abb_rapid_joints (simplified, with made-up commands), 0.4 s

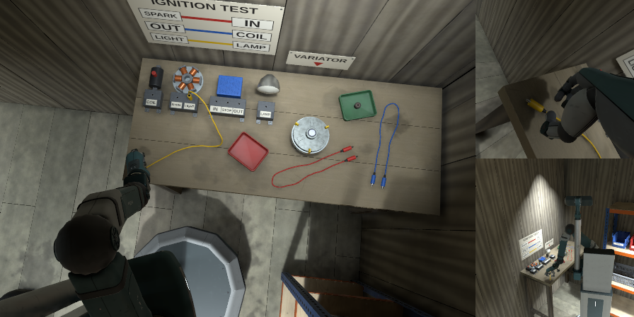R joints -87 41 127 -26 -9, 75 471 29, 9 0 -100, -7 100 0, 12, tips 17 28 107, 17 66 107, 6 44 75. Torso joints 684. Base. Camera 330 216 1222, 4 17 -98, 97 -25 -1
MoveAbsJ [-86.9,41.1,127.5,-25.7,-8.8], v10, fine, tool0;
g_MoveTo 12.3;
Set_thumb [17.3,27.8,106.8];
Set_index [17.5,66.4,107.3];
Set_middle [6.4,43.9,74.6];
Set_torso [683.7];
Set_base [0.0,0.0,0.0];

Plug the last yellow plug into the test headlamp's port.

MoveAbsJ [-88.1,43.8,126.7,-27.7,-8.6], v50, fine, tool0;
g_MoveTo 12.2;
Set_thumb [18.0,27.7,106.3];
Set_index [17.5,66.5,107.3];
Set_middle [6.4,44.0,74.1];
